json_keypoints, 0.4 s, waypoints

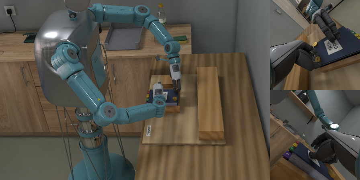R 421 -5 941, 0 71 -70, 0 70 71, 20, tips 15 30 124, 24 64 126, 6 65 125. L 511 41 933, 0 1 -100, -27 96 1, 17, tips 16 -29 124, 25 -63 126, 5 -59 124. Base. Camera 599 -1634 2138, -15 80 -58, 99 11 -10
{"right": {"points": [421.5, -91.0, 1024.6, 421.0, -19.3, 926.3, 420.9, 8.6, 954.7], "thumb": [15.2, 29.9, 123.6], "index": [24.2, 64.4, 125.7], "middle": [6.2, 65.1, 125.3]}, "left": {"points": [510.8, 40.2, 1053.3, 506.2, 58.6, 933.3, 516.1, 23.2, 933.2], "thumb": [15.9, -29.0, 124.3], "index": [25.3, -63.1, 126.0], "middle": [5.0, -58.5, 123.9]}, "base": [0.0, 0.0, 0.000]}

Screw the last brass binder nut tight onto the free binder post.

{"right": {"points": [421.1, -91.4, 1018.5, 420.8, -28.2, 912.2, 420.8, 14.5, 954.6], "thumb": [12.3, 8.2, 125.3], "index": [24.2, 64.3, 125.7]}, "left": {"points": [511.4, 41.1, 1053.0, 502.4, 56.5, 932.9, 520.5, 24.7, 933.1], "thumb": [15.2, -29.5, 124.3], "index": [23.8, -56.5, 125.0], "middle": [5.5, -62.6, 124.4]}, "base": [-0.1, -0.2, 0.000]}
